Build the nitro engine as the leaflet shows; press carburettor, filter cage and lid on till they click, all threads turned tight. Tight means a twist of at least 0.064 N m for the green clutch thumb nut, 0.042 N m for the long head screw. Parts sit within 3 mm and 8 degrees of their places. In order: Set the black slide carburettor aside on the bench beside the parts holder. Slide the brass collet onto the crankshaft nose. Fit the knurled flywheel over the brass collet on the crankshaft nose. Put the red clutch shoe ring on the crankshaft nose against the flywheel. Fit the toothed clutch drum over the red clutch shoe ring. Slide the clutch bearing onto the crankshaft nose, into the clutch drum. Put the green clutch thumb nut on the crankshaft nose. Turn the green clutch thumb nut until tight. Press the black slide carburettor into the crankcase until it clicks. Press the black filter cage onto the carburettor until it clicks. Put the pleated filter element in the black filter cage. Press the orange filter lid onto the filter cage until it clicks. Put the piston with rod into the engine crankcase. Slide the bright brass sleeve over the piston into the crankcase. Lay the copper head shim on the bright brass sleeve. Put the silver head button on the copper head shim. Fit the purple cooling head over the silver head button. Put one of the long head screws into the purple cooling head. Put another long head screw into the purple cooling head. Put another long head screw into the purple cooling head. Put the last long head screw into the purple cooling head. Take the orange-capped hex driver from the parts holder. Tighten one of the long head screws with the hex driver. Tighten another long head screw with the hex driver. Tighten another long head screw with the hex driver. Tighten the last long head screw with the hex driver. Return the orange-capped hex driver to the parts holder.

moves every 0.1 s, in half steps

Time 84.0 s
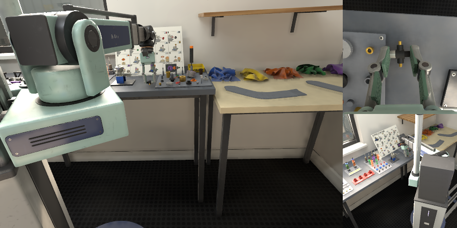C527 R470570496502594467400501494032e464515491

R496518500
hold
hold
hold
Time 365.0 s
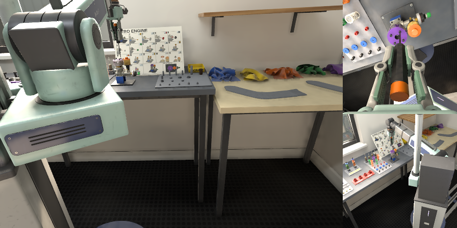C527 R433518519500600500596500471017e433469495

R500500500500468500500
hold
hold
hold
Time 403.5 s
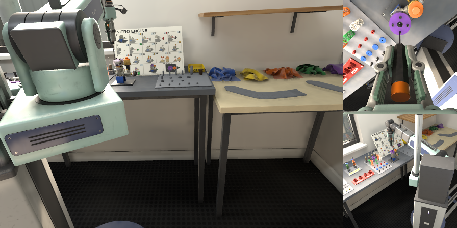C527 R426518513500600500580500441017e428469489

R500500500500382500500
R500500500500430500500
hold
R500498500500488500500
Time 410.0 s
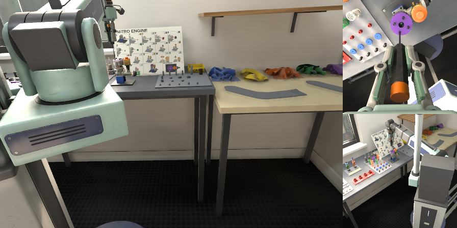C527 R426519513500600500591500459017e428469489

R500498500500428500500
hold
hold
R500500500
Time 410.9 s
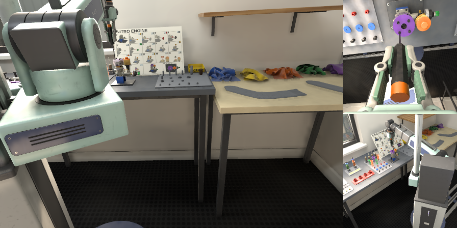C527 R426519513500600500599500487017e428470489

R500508500500606500500
R500508500500642500500
R498508500500660500500
R498508500500668500500
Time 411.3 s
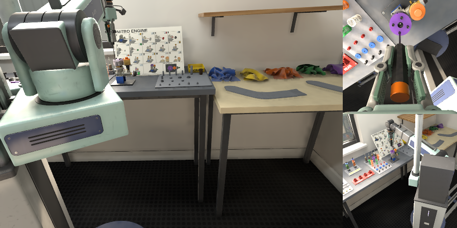C527 R427519513500600500573500432017e428470489

R498508500500670500500
R498508500500672500500
R498508500500672500500
R498508500500672500500
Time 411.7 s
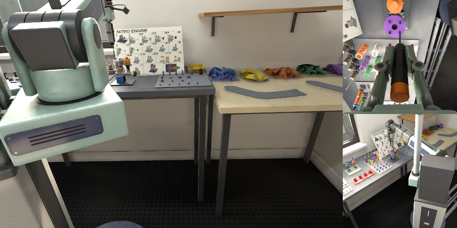C527 R426519513500600500493500400017e428470489

R500508500502672500500
R500508500502670500500
R500508500500670502500
R500508500500672502500
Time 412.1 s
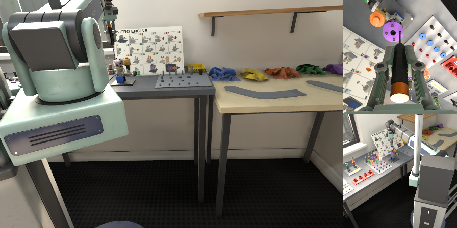C527 R426519513501600500418501443017e428470489

R500508500500672502500
R500508500500672500500
R498508500500672500500
R498508502500672500500
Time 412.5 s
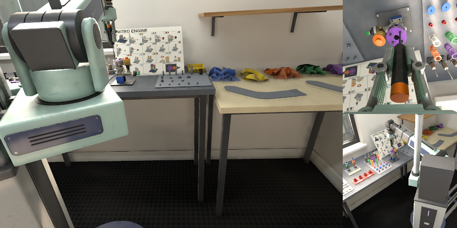C527 R426519513500600500404500529017e428470489

R500508502500672500500
R500508502502672500500
R500508500502672500500
R500508500502670500500
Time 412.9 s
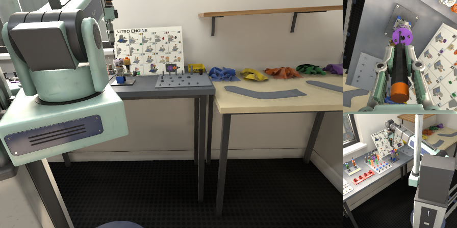C527 R426519513500600500464501593017e428470490

R500508500502670500500
R500508502502670500500
R500508502500672500500
R500508502500672500500
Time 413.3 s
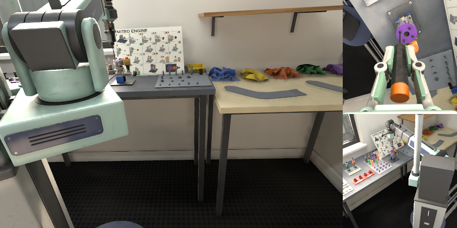C527 R426519513500600500550500587017e428470489

R500506502500662500500
R500500500
R500496500502544500500
R500494500502462500500
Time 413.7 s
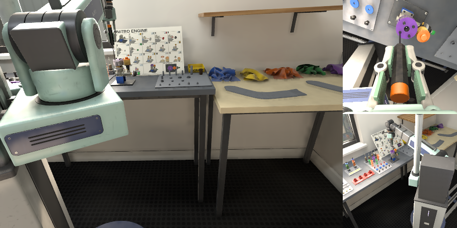C527 R426519513500600499592500539017e428470490

R500494500502400500500
R500496500500360500500
R500500500500342500500
R500500500500336500500
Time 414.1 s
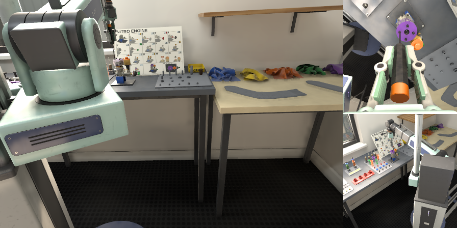C527 R426519513500600500556500583017e428469489

R500500500500334500500
R500500500500332500500
R500500500500332500500
R500500500500332500500
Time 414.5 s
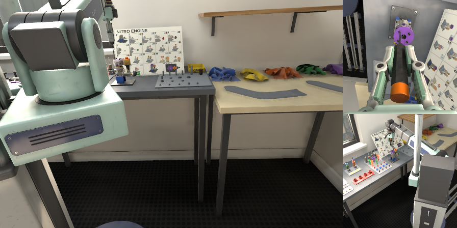C527 R426519513500600500471500596017e428469489

R500500500500332500500
R500500500500332498500
R500500500500332498500
R500500500500332498500
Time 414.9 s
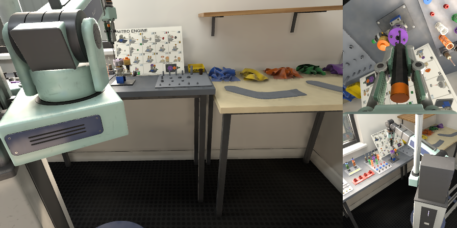C527 R426519513500600500412500548017e428469489

R500500500500330500500
R500500500500330500500
R500500500500330500500
R500500500500332500500
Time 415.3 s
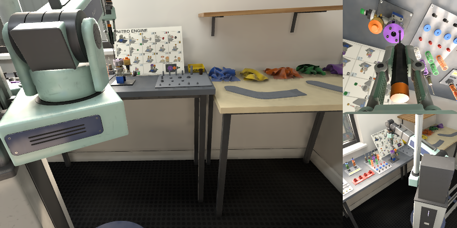C527 R426519513500600500412500452017e428469489

R500500500500332500500
R500500500500332500500
R500500500500332500500
R500500500500332500500
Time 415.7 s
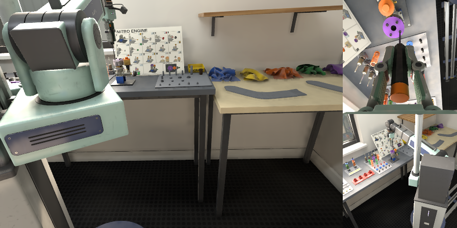C527 R426519513500600500482500402017e428469489

R502500500500332500500
R502500500500330500500
R500500500500330500500
R500500500500330500500
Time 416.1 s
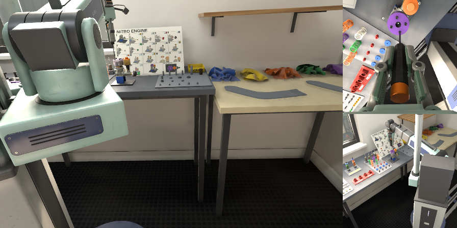C527 R426519513500600500565500424017e428469489

R500500500500340500500
R500498500500382500500
R500498500500430500500
hold
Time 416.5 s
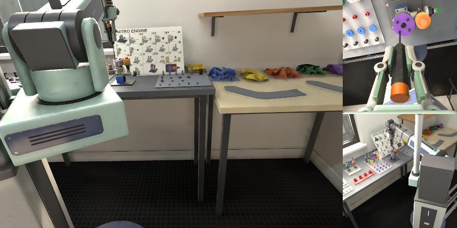C527 R426519513500600500599500484017e428469489

hold
R500500500500496500500
hold
hold
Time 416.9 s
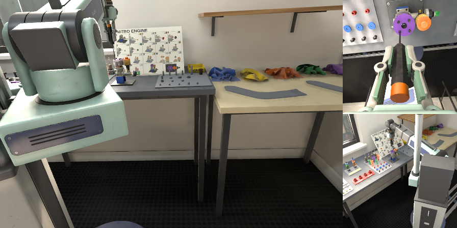C527 R426519513500600500599500489017e428469489

R500506500500506500500
R500512498500518500500
R498512498500560500500
R498508500500606500500
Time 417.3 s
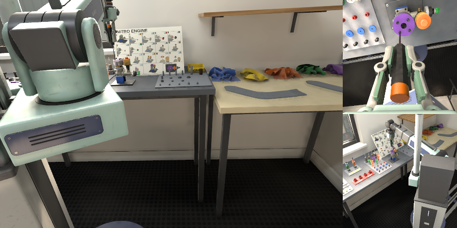C527 R426519513500600500597500474017e428470489

R498508500500642500500
R498508500500660500500
R500508500500668500500
R500506502500664500500
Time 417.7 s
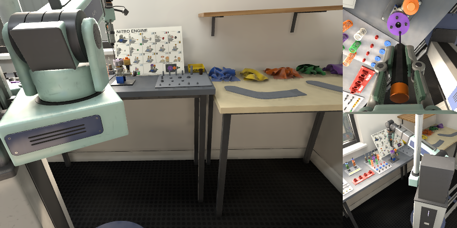C527 R426520513500600500547500412017e428471489

R500502500500638500500
R500502500500606500500
R500502500500578500500
R500502500500564500500
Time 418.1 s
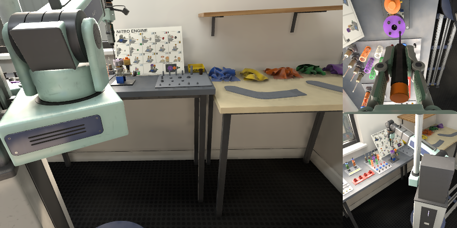C527 R426520513500600500491500400017e428471489

R500502500500558500500
R500502500500562500500
R500502500500590500500
R500502500500622500500
